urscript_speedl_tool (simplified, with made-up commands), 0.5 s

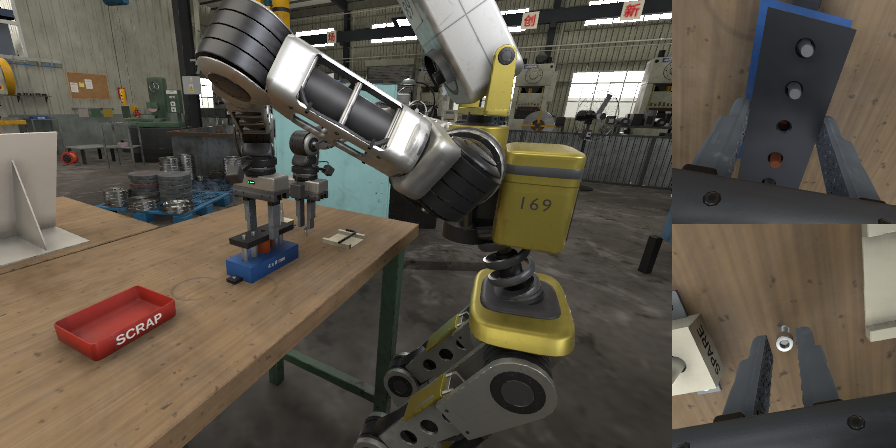R -76 296 867, 0 100 0, 86 0 -51, 20. L -149 248 677, 0 100 -1, -85 0 52, 50. Base. Camera 1181, 1 32 95, 100 -2 0

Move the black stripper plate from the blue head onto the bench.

right: speedl(in_tool([-0.001, 0.000, -0.113, 0.00, 0.00, 0.00]), a=5)
right: rq_move(209)
left: speedl(in_tool([0.000, -0.112, -0.073, 0.00, 0.00, 0.00]), a=5)
left: rq_move(163)
set_base([0.000, 0.000, 0.000])
